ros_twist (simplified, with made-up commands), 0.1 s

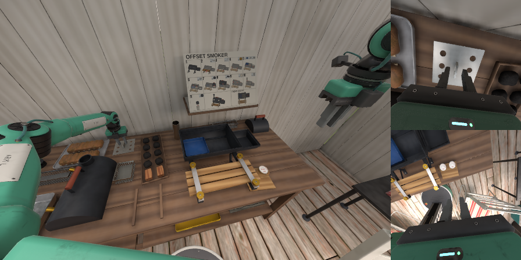R 483 -345 444, 0 -1 -100, 17 -98 1, 18. L 690 559 38, 0 0 -100, 35 -94 0, 30. Base. Head 6 41. Camera 140 9 680, 75 8 -66, 10 -99 0

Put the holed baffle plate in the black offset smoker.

right_twist: {linear: {x: 0.000, y: 0.000, z: 0.000}, angular: {x: 0.00, y: 0.00, z: 0.00}}
right_gripper: {position: 0.018}
left_twist: {linear: {x: -0.003, y: -0.007, z: -0.061}, angular: {x: 0.00, y: 0.00, z: 0.00}}
left_gripper: {position: 0.030}
cmd_vel: {linear: {x: 0.000, y: 0.000}, angular: {z: 0.00}}
head: {pan: 0.00, tilt: 0.00}
